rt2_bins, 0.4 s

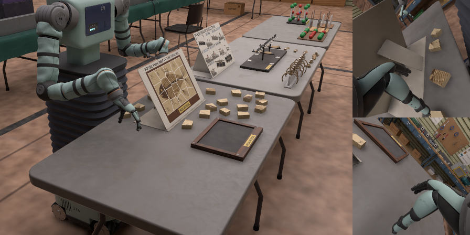R 451 -300 105, 0 0 -100, 100 -9 0, 81, tips 13 -10 103, 18 89 104, 3 90 105. L 311 220 91, 0 0 -100, -64 77 0, 81, tips 13 10 103, 18 -89 104, 3 -90 105. Base. Camera 1209 -1375 771, -41 80 -44, 89 46 2

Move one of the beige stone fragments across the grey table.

0 128 128 128 128 128 128 0 128 128 128 128 128 128 128 128 128 124 136 123 128 128 168 47 128 118 129 128 137 129 128 138 128 128 128 128
